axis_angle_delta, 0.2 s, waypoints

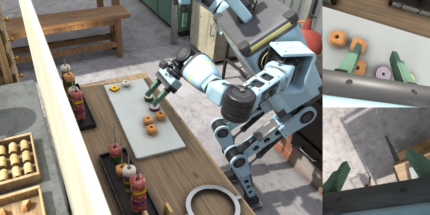R 363 -231 236, 0 0 -100, 0 100 0, 110. L 579 192 99, 69 15 -71, 22 -98 0, 56. Base. Camera 771 1260 848, -17 -79 -59, -98 20 2

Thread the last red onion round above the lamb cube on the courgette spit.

right position: 0.0 0.0 0.0
left position: -1.5 -3.3 -2.8; rotation: -0.11 0.91 -0.40 0.1
base: 0.0 0.0 0.0
